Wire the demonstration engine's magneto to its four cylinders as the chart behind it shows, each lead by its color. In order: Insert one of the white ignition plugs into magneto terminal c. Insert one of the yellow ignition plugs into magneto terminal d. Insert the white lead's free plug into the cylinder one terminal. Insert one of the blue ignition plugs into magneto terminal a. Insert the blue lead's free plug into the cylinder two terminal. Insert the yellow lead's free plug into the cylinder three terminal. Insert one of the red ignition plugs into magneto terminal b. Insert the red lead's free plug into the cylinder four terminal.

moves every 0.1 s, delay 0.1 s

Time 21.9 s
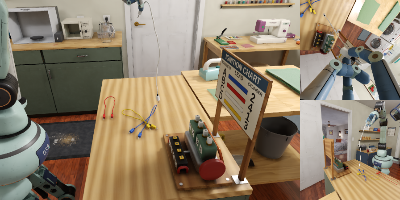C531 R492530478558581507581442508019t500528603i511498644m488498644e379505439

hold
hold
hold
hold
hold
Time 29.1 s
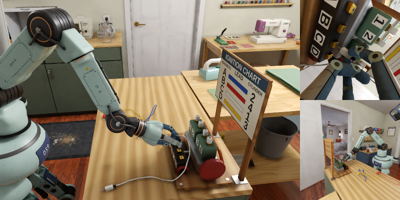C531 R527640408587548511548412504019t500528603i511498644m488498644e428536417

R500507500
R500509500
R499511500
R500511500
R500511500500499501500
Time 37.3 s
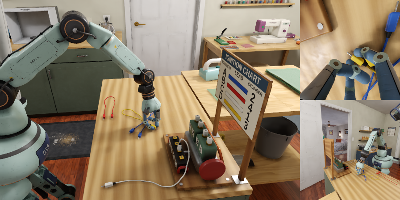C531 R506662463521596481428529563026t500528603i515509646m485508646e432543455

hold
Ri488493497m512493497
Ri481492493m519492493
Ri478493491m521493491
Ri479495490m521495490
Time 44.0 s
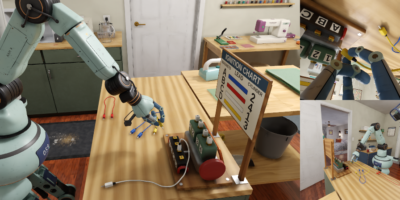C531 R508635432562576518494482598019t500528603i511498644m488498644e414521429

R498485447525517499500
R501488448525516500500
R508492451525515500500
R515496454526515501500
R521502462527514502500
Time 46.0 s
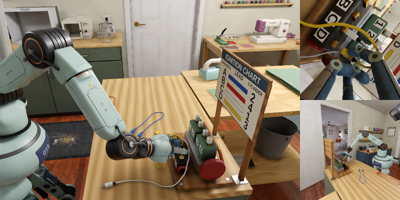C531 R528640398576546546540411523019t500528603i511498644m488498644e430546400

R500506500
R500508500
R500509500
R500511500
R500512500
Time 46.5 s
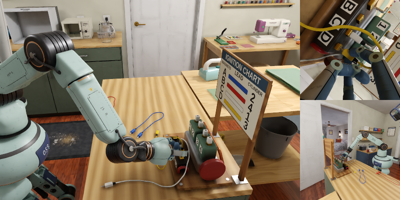C531 R527643398576546546540411523018t500528603i511500644m489501644e431548399

R500511500
R500512499500496501500
R502512499500491501500
R503512499500488501500
R503507499500487500500
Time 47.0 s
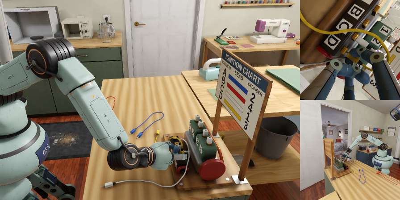C531 R527647397570545555537411527019t500528603i512502645m489503645e433554395

R501505499499487500500
R501506499499489501500
R501507500500498501500
R500507502500508501500
R499507503500514501500
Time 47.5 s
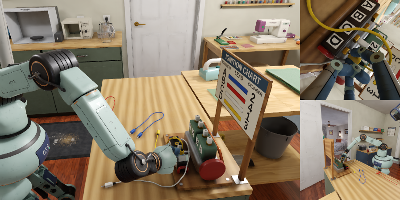C531 R527647397564545562534411531019t500528603i512503645m489504645e434559393

R499507503500515501500
R500507503500515501500
R500506503500514501500
R501503502499508501500
R502500502499503501500
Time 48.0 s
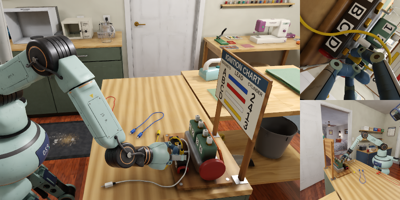C531 R527647397578545543540411521019t500528603i512502645m489504645e432550399

R502498501
R502497501
hold
hold
R500500500
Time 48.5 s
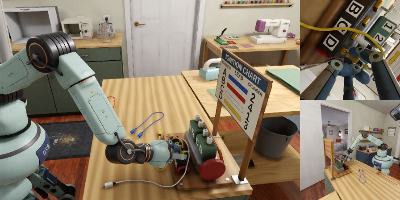C531 R527646398578546543541411521018t500528603i512499644m489501644e432549400

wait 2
Ri494501496m506501496
Ri513508498m487508498
hold
Ri513508497m487507497
Ri506506502m494505502
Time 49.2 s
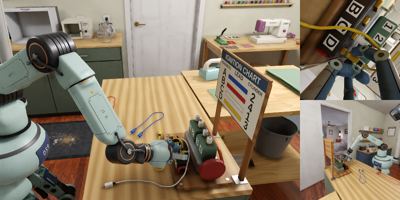C531 R528646398578546543541411521029t500528603i519504642m482506642e432549400

Ri498504504m501503504
Ri495502505m505501505
Ri493501503
Ri492500502
Ri496500500m502500500
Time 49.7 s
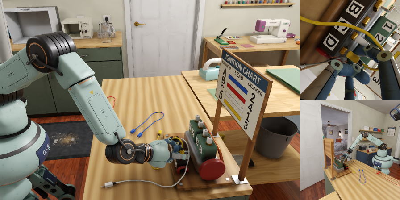C531 R527646398578546543541411521034t500528603i521510646m479510646e432549400

Ri499500500
Ri501500499
R500499500m501500500
R499494499499500501500i501500500
R497488499498500502500
R497486500498500502500
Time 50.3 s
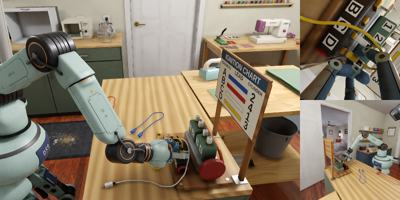C531 R527645398578547542541412521031t500528603i517510646m482510646e431548400

R498488500499500502500
R499493500
hold
hold
hold
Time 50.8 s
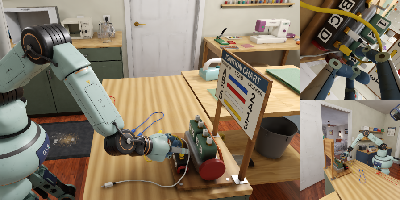C531 R526640397576549541544413523031t500528603i518510647m482510646e429544401

hold
hold
hold
Ri490494500m511494500
Ri486492498m514492498
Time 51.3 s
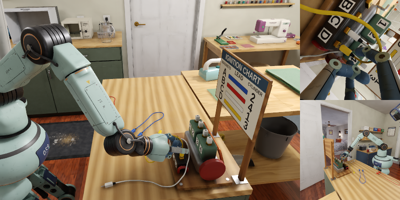C531 R526640397576549542544413523031t500528603i518510647m482510646e429544401

Rm513493497
Ri493496497
Ri491495496m507497497
Ri489494494m509495496
Ri487493492m512494494
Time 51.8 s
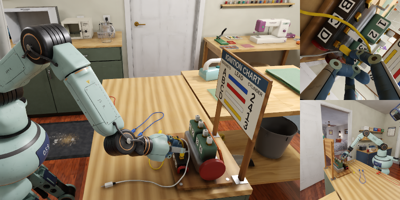C531 R526640397576549542544413523014t500528603i507504646m493504646e429543401

Ri485493489m515494491
Ri483493487m517494489
Ri481494485m519494486
hold
hold
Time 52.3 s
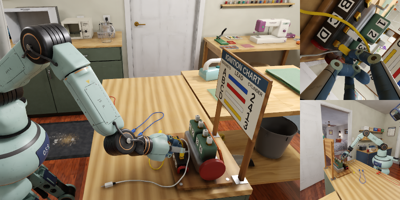C531 R526640397577549542543413523013t500528603i507502645m493502645e429543401

R499504499
R499506499
R499511499i495500499m504500499
R499515500i492499499m506499498
R499518500i489495497m509495496
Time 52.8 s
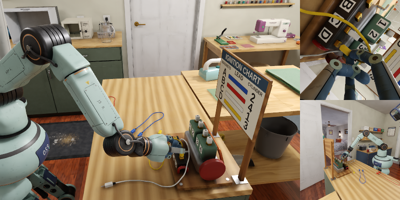C531 R526640397577549542543413523015t500528603i507505645m493505645e429544401

R499520499i487487493m512487493
R500522500i485478488m515478488
R501523500i485474486m515474486
hold
hold
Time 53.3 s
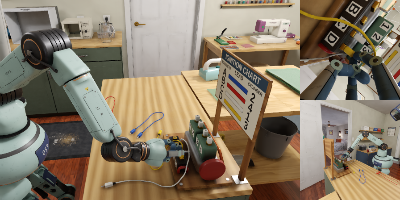C531 R525644396578546542541411522023t500528603i506513648m493513648e430547399

R504512502499500504500
R505505503
R505501503
R503500502
R501502501
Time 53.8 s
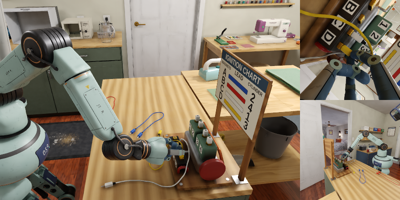C531 R526641397577547542541412523013t500528603i506503647m492503647e429545400

hold
hold
hold
R499506499i514508502m488507500
Ri514508500m487508499
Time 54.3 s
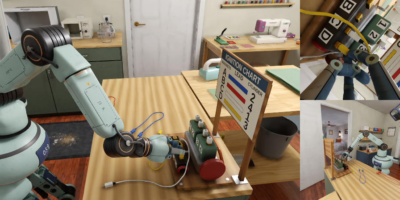C531 R526641397577548542542412523012t500528603i506500646m492500646e429544401

Ri513507499m487507499
Ri511506500m488506500
Ri502503501m499502501
Ri497501502m504501502
Rm507500502
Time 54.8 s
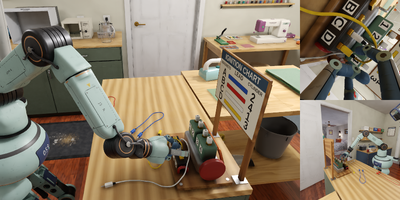C531 R526642397576549542543413523033t500528603i520509646m479509646e429545401

Ri496499500
Ri498500500m503500500
hold
hold
R492496496
R482492491498502501500
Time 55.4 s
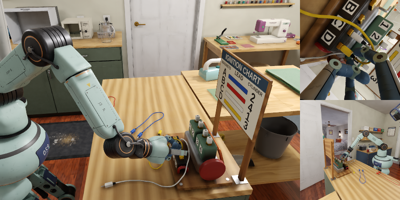C531 R526642397576549542543413523027t500528603i516509647m485509647e429544400

R475488488492507503500
R471488489487511505500
R468489491482514508500
R468493492479516511500
R467496493478516515500
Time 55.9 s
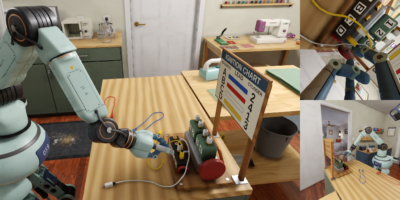C531 R511636390577562516555423532027t500528603i515509647m485509647e416526410

R467499493479515519500
R468503495482512523500
R469505497484510525500
R472507496486508526500
R473510496489508528500
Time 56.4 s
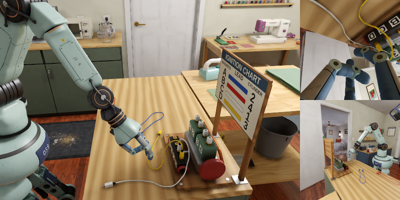C531 R495637386552583479583458538027t500528603i515509647m485509647e409519420

R474514497493508530500
R477515497497507530500
R480516497502506530500
R483517497504506530500
R487517497506506530500
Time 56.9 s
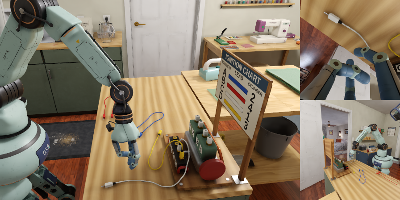C531 R480644384500594467595510529027t500528603i515509647m485509647e418525422

R490517498507505529500
R492515498507504525500
R494513498505503520500
R495511498504503515500
R495509498503502510500
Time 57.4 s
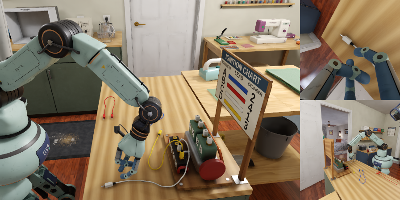C531 R473653383451585480581553525027t500528603i515509647m485509647e437549415

R497505499501501505500
R499502499
hold
hold
R496504500500499500500
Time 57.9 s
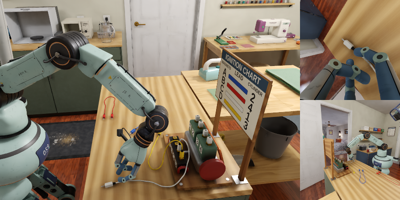C531 R472654383445582482578558525027t500528603i515509647m485509647e438552414

R491509499500498500500
R488511497
R486511496
R488510496
R491508497
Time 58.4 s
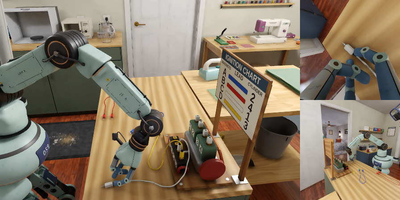C531 R467659382445582482577558526027t500528603i515509647m485509647e438551413

R495506498
R498504499
hold
hold
hold
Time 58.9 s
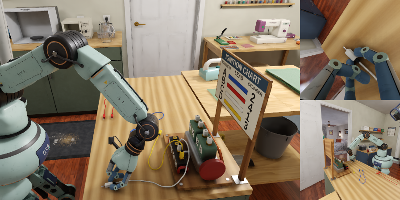C531 R464662381445582481577558526027t500528603i515509647m485509647e437551413

Ri483490492m517490492
Ri475486483m525485483
Ri475486481m525486481
Ri473491481m527491481
Ri474497484m526496484
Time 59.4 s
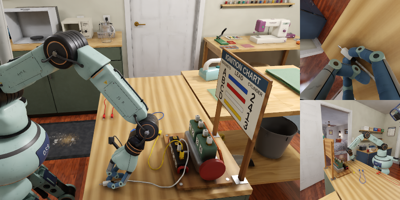C531 R464662381445582481577558526019t500528603i512497642m489497642e437551413

Rm526498485
hold
hold
hold
R499491500500500497500
R500481500499501492500
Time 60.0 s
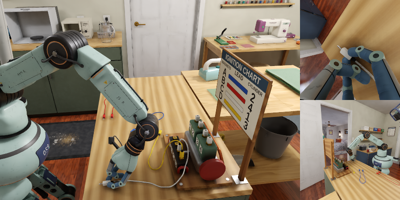C531 R464662381445582481577558526019t500528603i511497642m489497642e437551413

R503474499497502485500
R508470499496502479500
R517463497496502474500
R526458497495502472500
R534455498495502472500
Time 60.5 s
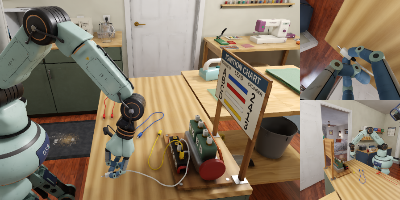C531 R470645380478595477594527521019t500528603i511497642m489497642e420527417

R539455501496502475500
R542457504497502477500
R544459507497501478500
R546461510498500479500
R546463512499500480500
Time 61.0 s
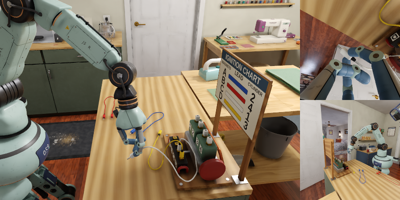C531 R494622381520593470597484517019t500528603i511497642m489497642e409518423

R546465516499500481500
R546467521500499481500
R543472529501498482500
R540477537503497482500
R533487546505496482500
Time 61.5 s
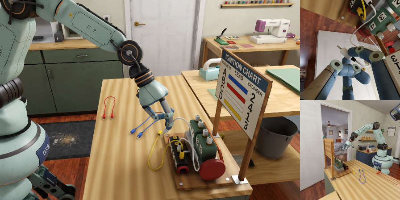C531 R517605391548583471588455518019t500528603i511497642m489497642e409518426

R526496552507495483500
R521504556510493484500
R519511556513492484500
R521518550516491483500
R524523541517490482500
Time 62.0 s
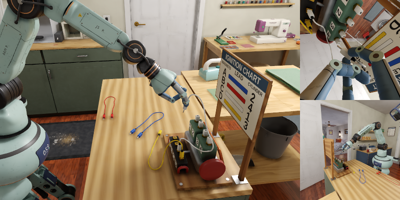C531 R533603419574567488568428516019t500528603i511497642m489497642e410518432

R526524523514492486500
R526522509510494491500
R519518502505496495500
R509514500
R502508500500500500500
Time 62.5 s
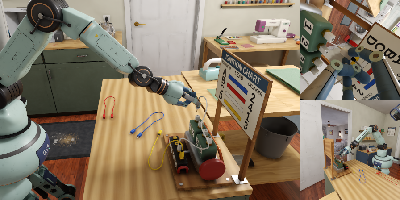C531 R546613432586550511549413506019t500528603i511497642m489497642e423529431

R500503500
hold
hold
hold
hold
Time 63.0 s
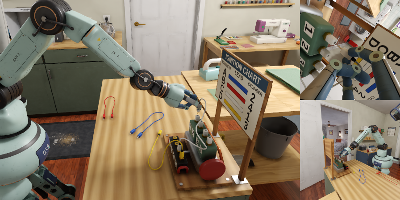C531 R547615432586549511549413506019t500528603i511497642m489497642e424530431

hold
hold
hold
hold
hold
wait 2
